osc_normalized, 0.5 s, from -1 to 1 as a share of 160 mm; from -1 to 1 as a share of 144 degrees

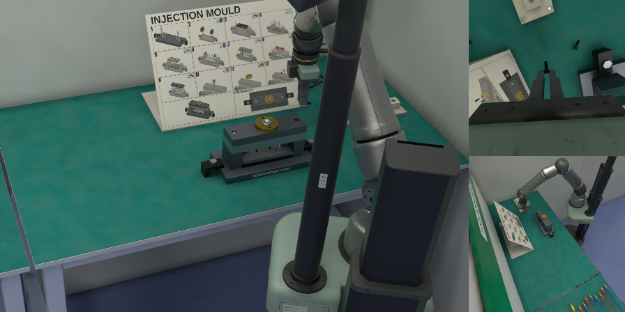R 552 182 83, 2 -5 -100, -96 -28 -1, 9. Base. Camera -1151 245 1173, 79 5 -61, 11 -99 7

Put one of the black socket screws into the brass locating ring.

[-0.359, 0.238, 0.271, 0.166, 0.087, 0.145, 1.00, 0.000, 0.000, 0.000]
